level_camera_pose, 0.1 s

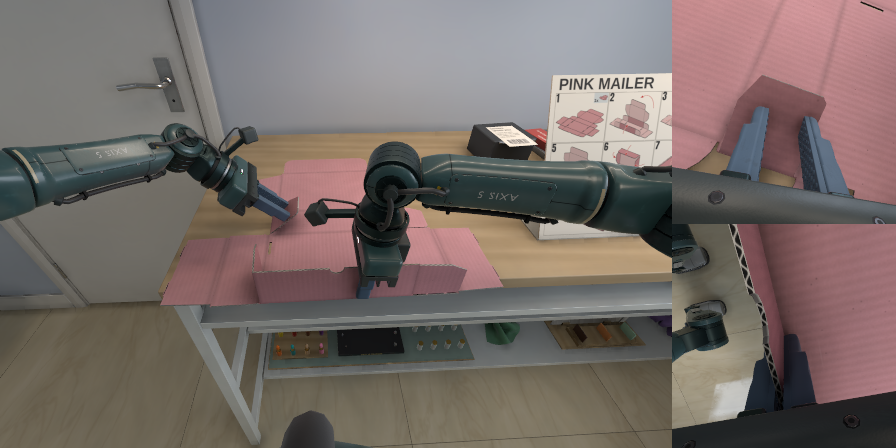R 42 396 312, -11 99 0, -7 -1 100, 3. L -108 376 494, 70 70 14, 21 0 -98, 26. Base. Head -4 40. Camera 421, 0 64 77, 100 0 0
R511599328489599500493499600003 L473594373570570514521500402026 B500500500 E500500

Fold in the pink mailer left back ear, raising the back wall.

R510599328489599500493500600000 L466591373574566516521500402066
